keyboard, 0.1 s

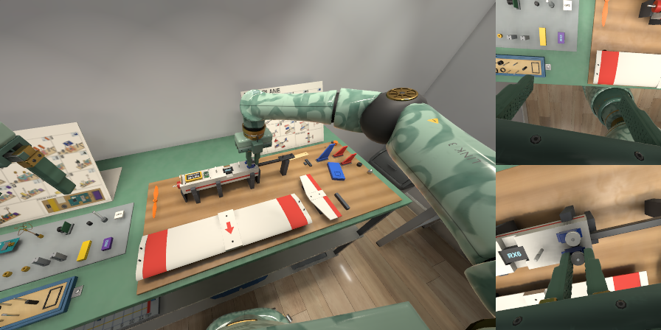R 18 419 419, 0 100 0, 95 0 31, 16. L -379 235 165, 0 100 0, 99 0 14, 110. Base. Head -8 46. Camera 565, 0 72 69, 100 0 0

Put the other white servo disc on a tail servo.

R> f1 x16
